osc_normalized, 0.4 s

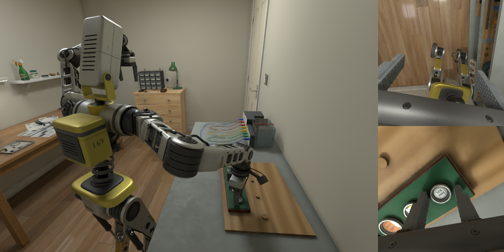R 144 -562 46, 0 0 -100, -100 5 0, 41. L 368 166 453, 0 0 -100, 0 -100 0, 110. Base. Camera -421 -664 591, 81 45 -39, 47 -88 -4

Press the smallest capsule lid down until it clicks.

[-0.001, 0.001, 0.029, 0.000, 0.000, 0.000, 0.17, 0.000, 0.000, 0.000, 0.000, 0.000, 0.000, -1.00, 0.000, 0.000, 0.000]
